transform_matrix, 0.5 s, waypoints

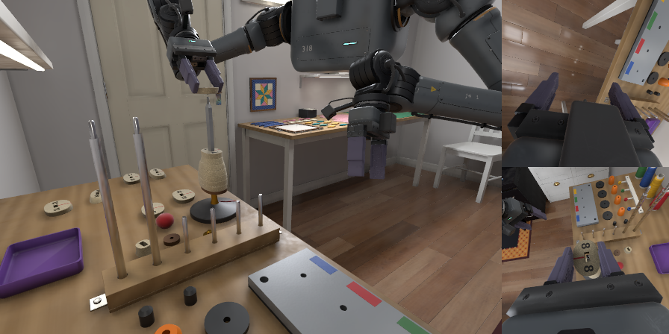R 494 -68 297, 18 72 -67, 97 -24 0, 44. L 330 225 123, 31 18 -93, 95 -10 30, 94. Base. Camera 854 386 297, -70 -64 -31, -67 74 -2
right matrix: 0.157 0.971 0.182 0.494 0.648 -0.240 0.723 -0.068 0.745 0.005 -0.667 0.297; gripper: 0.044
left matrix: 0.042 0.949 0.312 0.330 0.979 -0.101 0.178 0.225 0.200 0.298 -0.933 0.123; gripper: 0.094
base: 0.000 0.000 0.000

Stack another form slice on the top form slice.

right matrix: 0.157 0.970 0.183 0.494 0.648 -0.241 0.723 -0.062 0.746 0.005 -0.666 0.281; gripper: 0.039
left matrix: 0.042 0.949 0.312 0.329 0.979 -0.101 0.176 0.224 0.198 0.298 -0.934 0.122
